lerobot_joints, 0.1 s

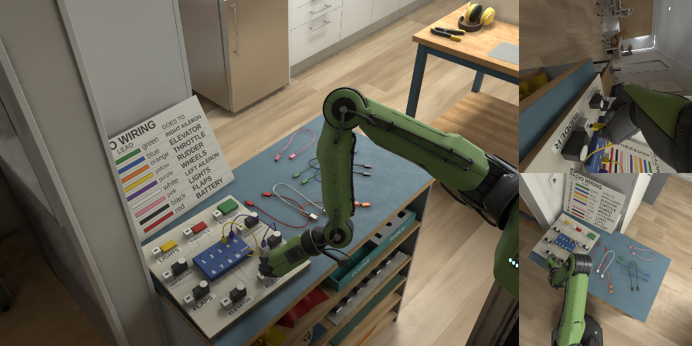R joints -51 128 127 -66 90, 485 -418 956, 26 -68 -68, 96 27 10, 2, tips 15 34 125, 16 57 126, 7 45 63, -10 43 55. Torso joints 686. Base. Camera 847 262 1941, -35 -67 -66, -86 50 -4
{"j1.pos": -51.2, "j2.pos": 128.3, "j3.pos": 126.5, "j4.pos": -66.0, "j5.pos": 89.6, "grip.pos": 2, "thumb_x.pos": 14.8, "thumb_y.pos": 34.4, "thumb_z.pos": 124.8, "index_x.pos": 15.9, "index_y.pos": 57.5, "index_z.pos": 125.7, "middle_x.pos": 6.6, "middle_y.pos": 45.1, "middle_z.pos": 62.6, "ring_x.pos": -10.1, "ring_y.pos": 43.1, "ring_z.pos": 55.1, "t1.pos": 685.9, "forward.pos": 0.0, "left.pos": 0.0, "turn_left.pos": 0.0}

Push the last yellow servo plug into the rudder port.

{"j1.pos": -51.8, "j2.pos": 128.7, "j3.pos": 126.2, "j4.pos": -66.0, "j5.pos": 90.2, "grip.pos": 0, "thumb_x.pos": 15.9, "thumb_y.pos": 45.6, "thumb_z.pos": 121.7, "index_x.pos": 17.6, "index_y.pos": 47.2, "index_z.pos": 122.2, "middle_x.pos": 6.6, "middle_y.pos": 45.1, "middle_z.pos": 62.5, "ring_x.pos": -10.1, "ring_y.pos": 43.2, "ring_z.pos": 55.1, "t1.pos": 685.9, "forward.pos": 0.0, "left.pos": 0.0, "turn_left.pos": 0.0}
